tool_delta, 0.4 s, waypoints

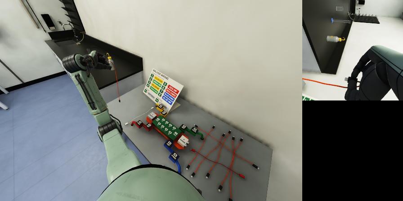R -278 297 649, 57 51 64, -65 -19 74, 0, tips 23 42 129, 24 69 131, 8 54 76, -14 51 68. Base. Head 0 44. Camera 772, 0 69 72, 100 0 0

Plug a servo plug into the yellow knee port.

R585503544496497497499t500508497i502493496m500500500r500500501 B500500500
